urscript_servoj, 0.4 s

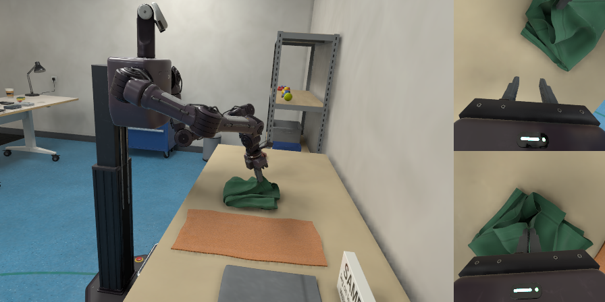R joints 71 8 -89 68 -61 -23 102, 561 71 884, 26 22 -94, 63 -77 0, 3. L joints 14 -1 10 105 40 -109 -109, 516 285 952, 26 -22 -94, -88 -46 -13, 42. Torso joints 795. Base. Camera 551 -1271 1417, -11 95 -29, 99 13 6
servoj([1.2339, 0.1360, -1.5475, 1.1845, -1.0573, -0.3965, 1.7833]) # right
rq_move(248) # right
servoj([0.2357, -0.0100, 0.1699, 1.8327, 0.6908, -1.9102, -1.9111]) # left
rq_move(157) # left
set_torso([0.795])
set_base([0.000, 0.000, 0.0000])

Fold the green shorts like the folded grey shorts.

servoj([1.2356, 0.1233, -1.5224, 1.1523, -1.0978, -0.4639, 1.9722]) # right
rq_move(254) # right
set_base([0.000, 0.000, 0.0001])
